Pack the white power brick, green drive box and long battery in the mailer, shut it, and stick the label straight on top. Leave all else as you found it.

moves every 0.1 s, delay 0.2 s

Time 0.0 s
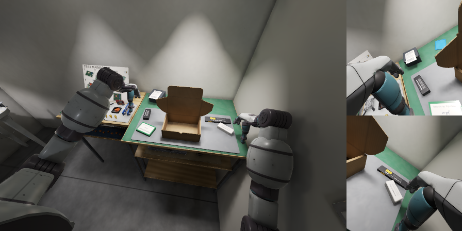C544 R599645364500600500511500599119t521486652i530630654m506630655e577656249 L436622405500600500490500401119t521513652i530370654m506370654e376617293

hold
B500501499
B499504495
B498509490
B497514484
B497519480
B497523475
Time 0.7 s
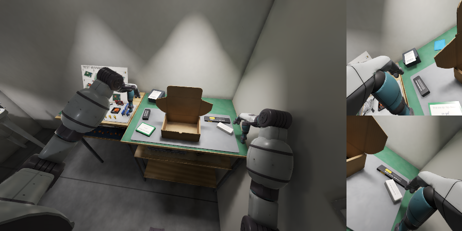C544 R599645364500600500511500599119t521486652i530630654m506630655e576656249 L436622405500600500490500401119t521513652i530370654m506370654e375617293

B496526471
B495529467
B495532464
B495535462
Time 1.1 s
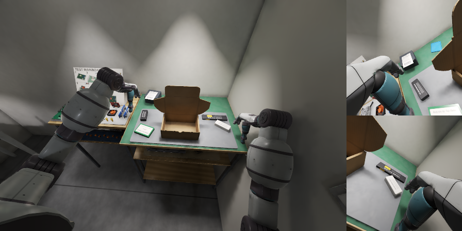C544 R599645364500600500511500599119t521486652i530630654m506630655e575656248 L436622405500600500490500401119t521513652i530370654m506370654e375617294

B494537460
B494538458
B494538457
B494539457
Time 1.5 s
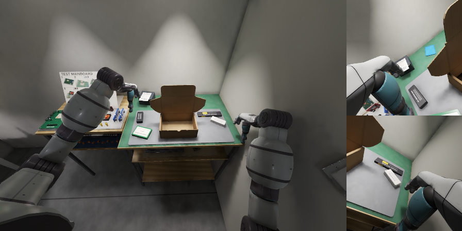C544 R599645364500600500511500599119t521486652i530630654m506630655e576656249 L436622405500600500490500401119t521513652i530370654m506370654e376617293

B494538458
B495537459
B495536460
B495534462
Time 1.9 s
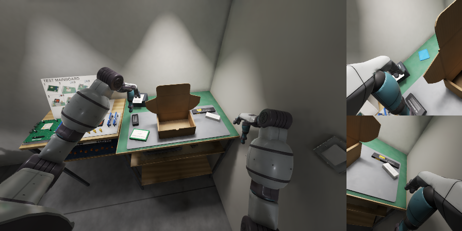C544 R599645364500600500511500599119t521486652i530630654m506630655e575656248 L436622405500600500490500401119t521513652i530370654m506370654e375617295

B495531466
B495527470
B496524473
B497520477
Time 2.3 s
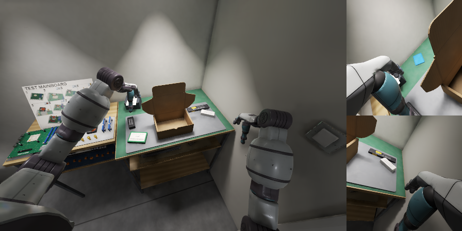C544 R599645364500600500511500599119t521486652i530630654m506630655e577656249 L437623405500600500490500401119t521513652i530370654m506370654e376617293

B497516482
B498512487
B499508492
hold
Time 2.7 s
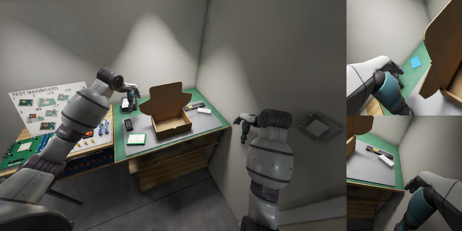C544 R599645364500600500511500599119t521486652i530630654m506630655e577656249 L437623405500600500490500401119t521513652i530370654m506370654e376617293

hold
hold
hold
hold
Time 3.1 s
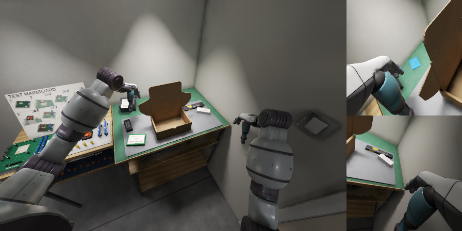C544 R599645364500600500511500599119t521486652i530630654m506630655e577656249 L437623405500600500490500401119t521513652i530370654m506370654e376617293

hold
R491502512500498499500t500502501i500498501m500498500e515496502 L497508489500499500500t500498501i500502501m500502500
R482504524500496499500t500505501i500495501m500494500e518493509 L495516478500497501500t500495501i500505501m500506500
R475506534500494499500t500508501i500492501m500491500 L494526469500495502500t500492501i500508501m500509500
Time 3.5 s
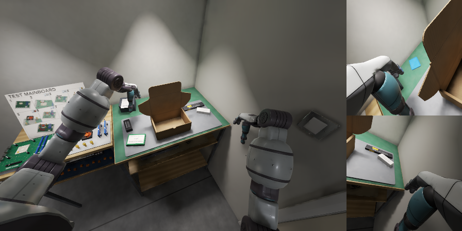C544 R599645364500600500511500599119t521486652i530630654m506630655e577656249 L436622405500600500490500401119t521513652i530370654m506370654e376617293

R470506541500493499500t500510501i500490500m500490500e506490525 L495531465500494502500t500490501i500510500m500510500
R466507545500493498500t500511500i500490500m500490500e511487527 L496537463500495502500t500494500i500510500m500510500
R467507545501493498500t500511500i500490500m500489500e504487529 L499536463500495502500t500495500i500504500m500505500
R468507544501493499500t500511500i500490500m500489500e492489531 L505534461499495503500t500496500i500503500m500504500
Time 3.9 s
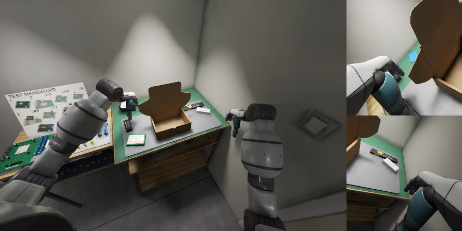C544 R591647375502600499504501600109t521493653i530622655m506623654e581652256 L434630395498600500495500400109t522507653i530378655m506377654e371622281

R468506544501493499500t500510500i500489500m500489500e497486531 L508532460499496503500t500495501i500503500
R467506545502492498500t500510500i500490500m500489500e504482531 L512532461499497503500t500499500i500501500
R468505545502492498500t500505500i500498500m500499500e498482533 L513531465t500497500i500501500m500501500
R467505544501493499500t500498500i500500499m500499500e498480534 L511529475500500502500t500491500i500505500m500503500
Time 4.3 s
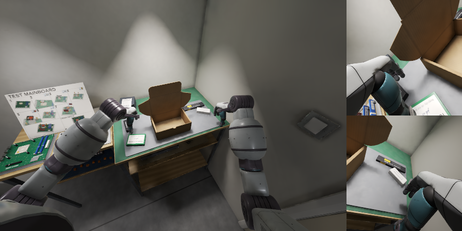C544 R578650393504600499494501600082t522507653i530609655m506610654e582646270 L435645379495600500503500400095t522500653i530385655m506385654e368627266

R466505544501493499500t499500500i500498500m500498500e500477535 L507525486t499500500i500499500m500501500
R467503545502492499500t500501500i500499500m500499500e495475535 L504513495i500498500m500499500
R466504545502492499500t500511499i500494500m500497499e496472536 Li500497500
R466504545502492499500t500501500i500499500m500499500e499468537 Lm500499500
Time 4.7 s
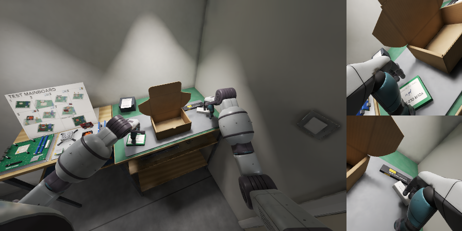C544 R563652415508600500482502598072t521511653i530603654m506604655e582637285 L439659365491600500504501400085t522493654i530389655m506387654e368631257

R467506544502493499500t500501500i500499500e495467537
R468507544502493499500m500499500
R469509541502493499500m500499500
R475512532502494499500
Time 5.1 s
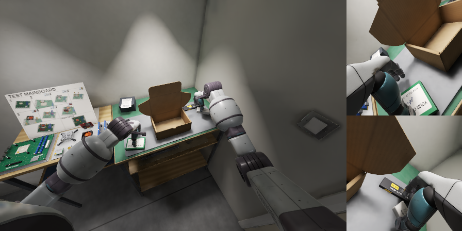C544 R551654432510599501472501596064t521517653i530600654m506602654e580623302 L440660365491600500504500400092t521498654i530386655m506386654e369631256

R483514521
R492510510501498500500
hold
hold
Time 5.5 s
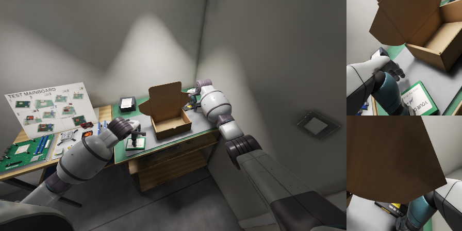C544 R540660448512599503464501593064t521516653i530600655m506601654e570613312 L440660365491600500504500400092t521498654i530386655m506386654e369631256

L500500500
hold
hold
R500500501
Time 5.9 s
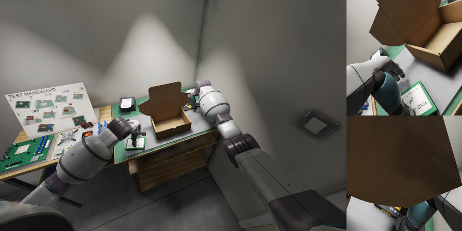C544 R539660449512599504463501593064t521516653i530600655m506601654e569613313 L440660365491600500504500400092t521498654i530386655m506386654e368631256

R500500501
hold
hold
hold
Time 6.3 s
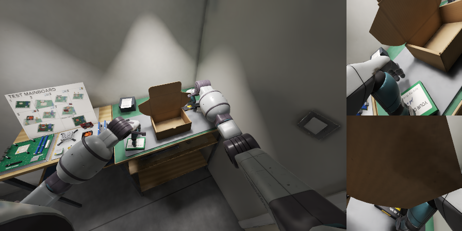C544 R539660449512599504463500593064t521516653i530600655m506601654e569613313 L440660365491600500504500400092t521498654i530386655m506386654e369631256

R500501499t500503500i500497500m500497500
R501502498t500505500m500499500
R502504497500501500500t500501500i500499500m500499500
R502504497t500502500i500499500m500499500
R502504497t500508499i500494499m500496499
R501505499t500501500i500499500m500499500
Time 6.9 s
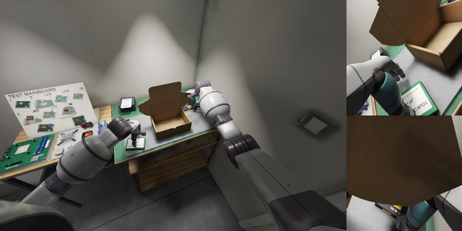C544 R539661448512599504464500593059t521519653i530598655m506599654e569614313 L440660365491600500504500400092t521498654i530386655m506386654e369631256

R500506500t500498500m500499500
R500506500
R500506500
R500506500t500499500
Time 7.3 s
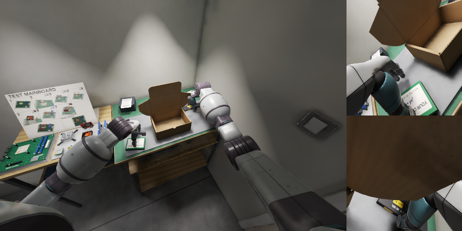C544 R539663448512599504464500593055t521521653i530596654m506597654e569615312 L440660365491600500504500400092t521498654i530386655m506386654e369631256

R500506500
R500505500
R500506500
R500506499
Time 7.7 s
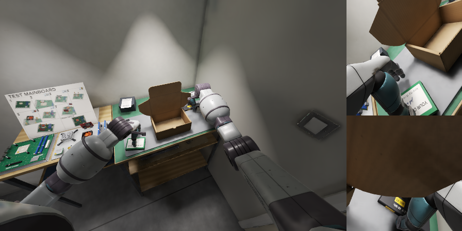C544 R540666448512599504464500593058t521519653i530597655m506597654e569615312 L440660365491600500504500400092t521498654i530386655m506386654e369631256

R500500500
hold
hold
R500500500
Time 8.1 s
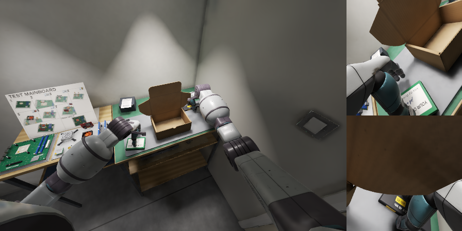C544 R539666448511599505464500593058t521519653i529597654m506597654e569616312 L440660365491600500504500400092t521498654i530386655m506386654e369631257

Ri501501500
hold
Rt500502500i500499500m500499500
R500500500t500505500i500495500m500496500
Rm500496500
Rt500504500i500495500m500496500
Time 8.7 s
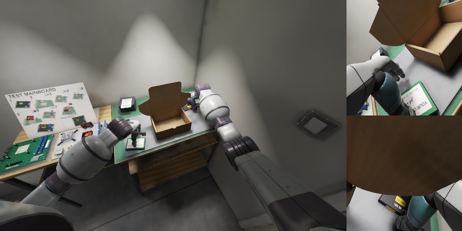C544 R539666448512599504464500593058t521519653i530597654m506597654e569615312 L440660365491600500504500400092t521498654i530386655m506386654e369631256

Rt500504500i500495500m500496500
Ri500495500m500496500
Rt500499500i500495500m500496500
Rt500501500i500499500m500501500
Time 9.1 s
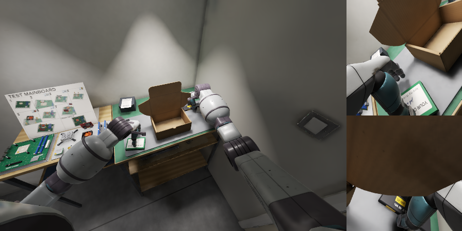C544 R539666447512599504464500593048t521524653i530591655m506592654e569615312 L440660365491600500504500400092t521498654i530386655m506386654e369631256

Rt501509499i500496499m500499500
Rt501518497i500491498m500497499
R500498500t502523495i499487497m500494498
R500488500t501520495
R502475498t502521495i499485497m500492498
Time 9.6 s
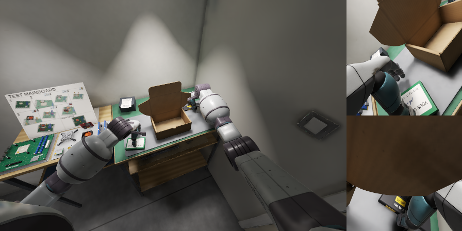C544 R540666447512599504464500593044t522526653i530589655m506590654e569615312 L440660365491600500504500400092t521498654i530386655m506386654e369631256

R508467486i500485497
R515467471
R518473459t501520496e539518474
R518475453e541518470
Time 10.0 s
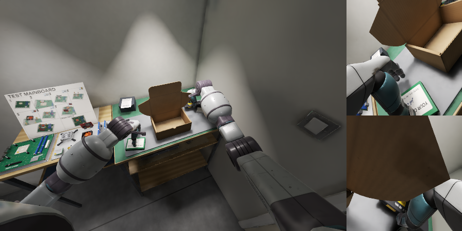C544 R541657445512599504464500593042t522527653i530589655m506590654e572616310 L440660365491600500504500400092t521498654i530386655m506386654e369631256

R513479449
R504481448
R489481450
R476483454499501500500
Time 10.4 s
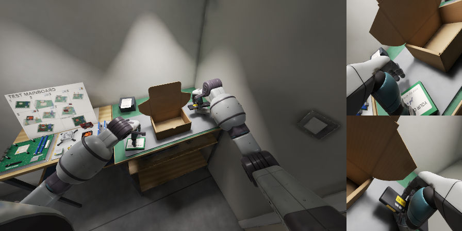C544 R547647426512599505464499593043t521526653i530589655m506589654e587624298 L440660365491600500504500400092t521498654i530386655m506386654e368631256

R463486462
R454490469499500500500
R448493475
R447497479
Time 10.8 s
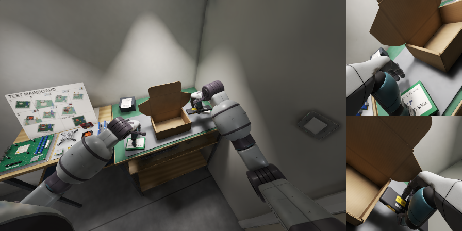C544 R539640407512599505465499594043t521526653i530589655m506589654e590631289 L440660365491600500504500400092t521498654i530386655m506386654e368631256

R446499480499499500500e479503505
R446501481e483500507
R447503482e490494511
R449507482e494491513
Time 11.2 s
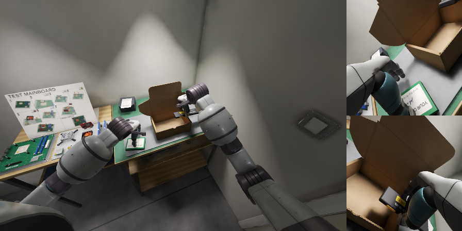C544 R517639398511599505464500593043t521526653i530589655m506589654e581634289 L440660365491600500504500400092t521498654i530386655m506386654e369631256

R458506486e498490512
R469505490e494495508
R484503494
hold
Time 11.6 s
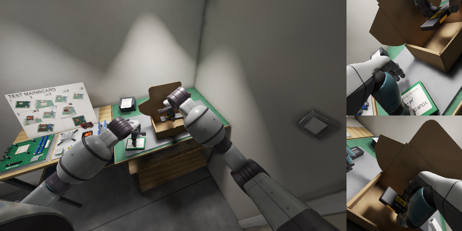C544 R498641391512599505464500593043t521526653i530589655m506589654e577631294 L440660365491600500504500400092t521498654i530386655m506386654e369631256

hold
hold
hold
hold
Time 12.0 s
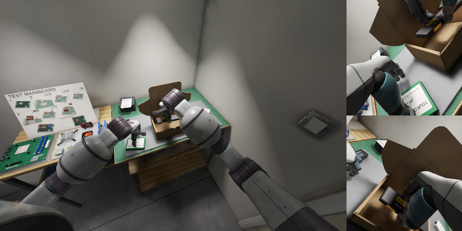C544 R491642389512599504464500593043t521526653i530589655m506589654e576631295 L440660365491600500504500400092t521498654i530386655m506386654e369631256

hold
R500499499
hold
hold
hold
